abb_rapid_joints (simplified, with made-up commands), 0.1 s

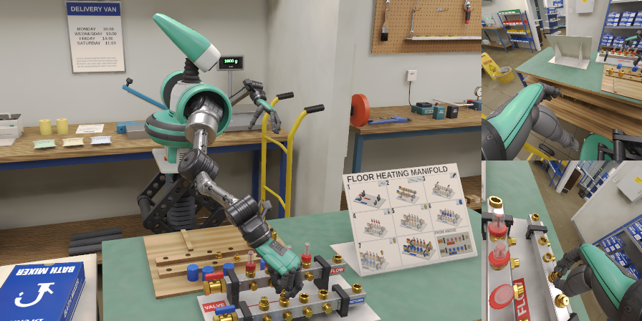R joints -35 56 84 43 69 -64 -40, 70 -872 98, 3 0 -100, 71 -71 2, 9, tips 15 31 124, 24 54 126, 6 56 125, -10 41 59, -21 40 53. L joints 45 45 -33 129 89 -76 27, 336 21 263, -39 -38 -84, -66 75 -3, 96, tips 15 12 123, 21 -106 124, 4 -106 125, -13 -107 122, -28 -104 102. Torso joints 295. Base. Camera -313 -1709 724, 29 90 -31, 95 -30 1
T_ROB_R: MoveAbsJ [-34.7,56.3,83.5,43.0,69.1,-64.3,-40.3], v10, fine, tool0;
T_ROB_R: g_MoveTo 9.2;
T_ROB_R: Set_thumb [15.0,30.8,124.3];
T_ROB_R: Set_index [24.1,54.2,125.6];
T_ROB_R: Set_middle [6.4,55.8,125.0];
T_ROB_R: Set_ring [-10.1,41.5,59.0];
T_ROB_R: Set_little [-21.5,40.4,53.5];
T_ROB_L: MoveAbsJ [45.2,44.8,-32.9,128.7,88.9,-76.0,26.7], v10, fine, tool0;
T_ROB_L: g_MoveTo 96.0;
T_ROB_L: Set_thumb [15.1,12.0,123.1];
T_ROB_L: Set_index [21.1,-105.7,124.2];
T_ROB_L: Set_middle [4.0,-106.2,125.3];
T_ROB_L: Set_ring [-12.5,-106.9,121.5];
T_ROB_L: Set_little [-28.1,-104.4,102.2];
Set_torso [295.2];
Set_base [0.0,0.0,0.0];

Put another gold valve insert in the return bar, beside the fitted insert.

T_ROB_R: MoveAbsJ [-33.9,56.4,82.8,41.9,69.2,-63.7,-41.1], v50, fine, tool0;
T_ROB_R: g_MoveTo 0.0;
T_ROB_R: Set_thumb [15.9,36.6,123.0];
T_ROB_R: Set_index [22.5,49.8,124.3];
T_ROB_R: Set_middle [6.1,53.8,124.3];
T_ROB_R: Set_ring [-10.2,41.5,58.9];
T_ROB_R: Set_little [-21.1,40.4,53.6];
Set_base [-0.1,0.2,0.0];
